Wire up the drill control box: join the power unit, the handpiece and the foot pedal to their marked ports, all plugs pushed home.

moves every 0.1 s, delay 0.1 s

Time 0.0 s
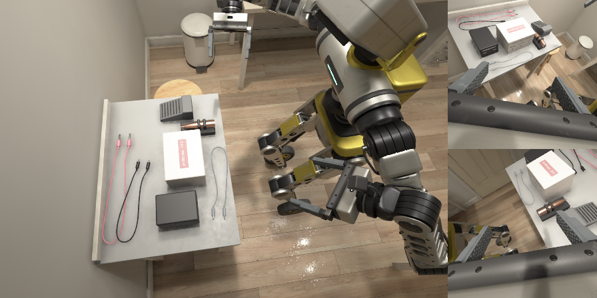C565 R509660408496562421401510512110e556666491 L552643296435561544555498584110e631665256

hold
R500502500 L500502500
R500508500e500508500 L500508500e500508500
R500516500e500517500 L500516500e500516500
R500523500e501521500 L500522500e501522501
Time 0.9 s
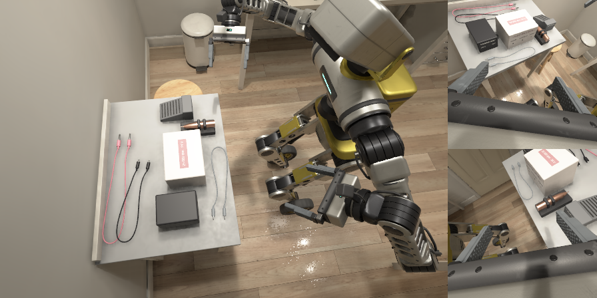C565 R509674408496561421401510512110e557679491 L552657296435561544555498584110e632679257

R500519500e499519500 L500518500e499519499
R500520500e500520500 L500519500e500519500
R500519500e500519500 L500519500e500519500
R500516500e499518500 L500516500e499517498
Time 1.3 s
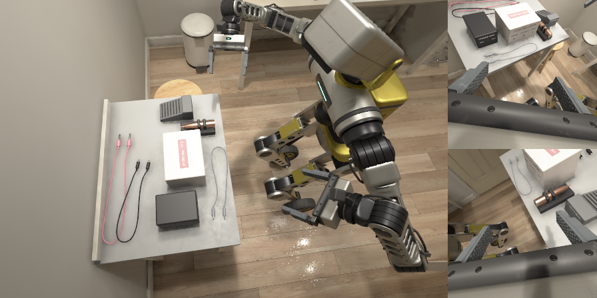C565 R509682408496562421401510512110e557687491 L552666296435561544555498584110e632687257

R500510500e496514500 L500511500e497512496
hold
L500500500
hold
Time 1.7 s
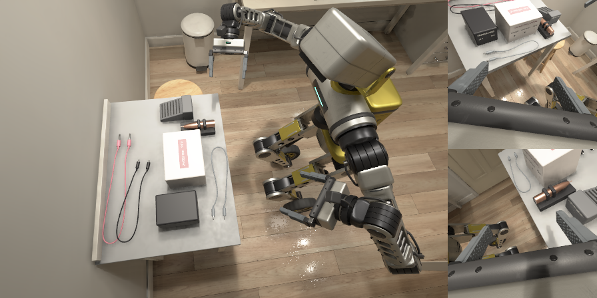C565 R509684408496562421401510512110e556691491 L552668296435561544555498584110e631690256

hold
hold
R500503487500500500460
R499506472500500501460
R498509461499500501460
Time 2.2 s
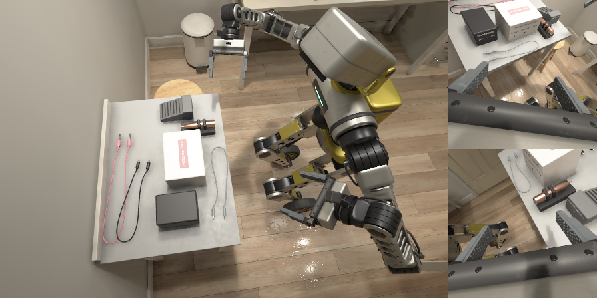C565 R509685404496562421401510512089e553692488 L552668297435561544555498584110e631690256

R498510455499500501460
R499511452499501502463
R499511450
R499511450499500501500
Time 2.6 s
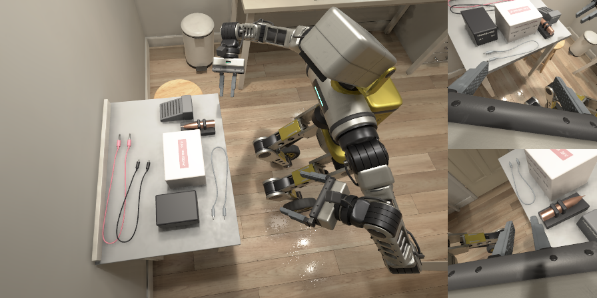C565 R509690384495561421401508513028e542698476 L552668296435561544555498584110e631690256

R498510450499500502500
R498511450e480514459
R498511450499501501500
R498511450499501501500
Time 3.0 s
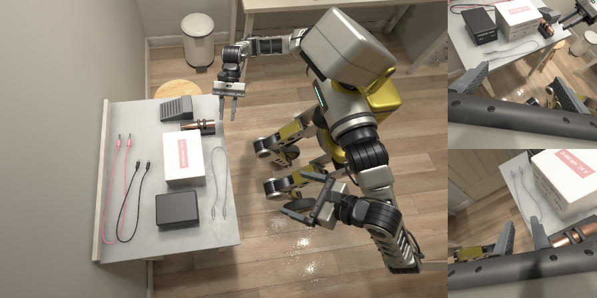C565 R509695362494560420401506512028e533704459 L552668296435561544555498584110e631690256

R497511450499501502500 L500500500
R498512450
R498512450499501501500
R498511450499501502500
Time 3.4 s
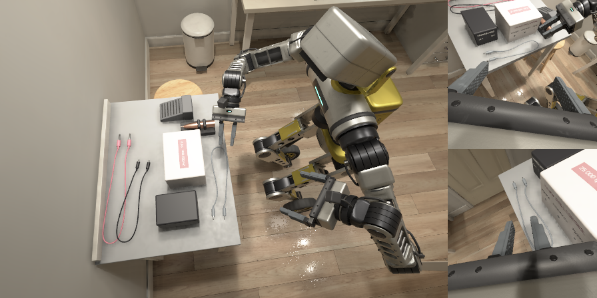C565 R508700340492559420401504513028e528706441 L552668296435561544555498584110e631690256

R498511449
R498512450499500501500
R497512450499501501500
R497512450499501502500
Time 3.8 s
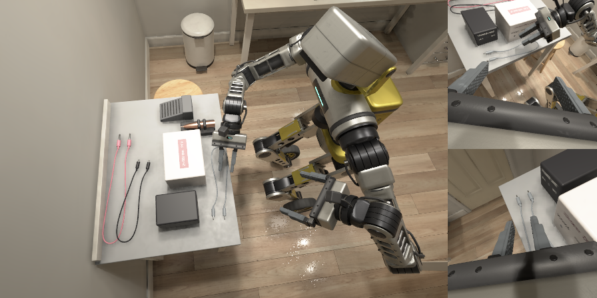C565 R508704318491558419401503513028e527706422 L552668296435561544555498584110e631690256

R498514451
R498516456499501501500
R498518462499501501500
R498519475
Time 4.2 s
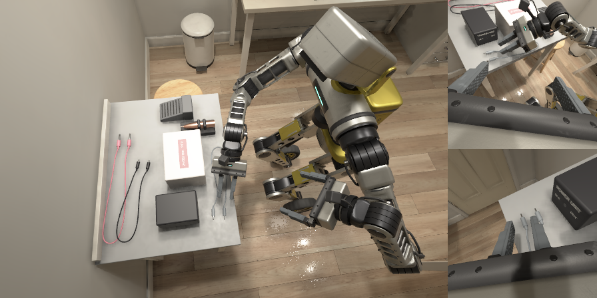C565 R508711297489557418401501514028e530704407 L552668296435561544555498584110e631690256

R499517488
R499511496
hold
hold
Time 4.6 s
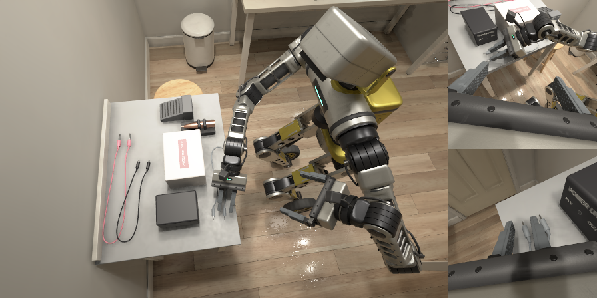C565 R508716292489556418401500514028e532705404 L552668296435561544555498584110e631690256

hold
R499510501500500501500e505507501
R499518501500501501500
R500519501
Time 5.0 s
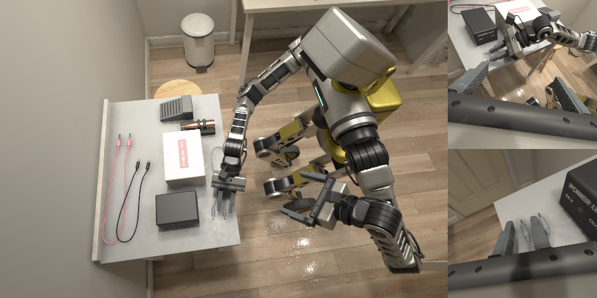C565 R507720292488556418401500515028e533707404 L552668296435561544555498584110e631690256

R500515500
R500509500
hold
hold
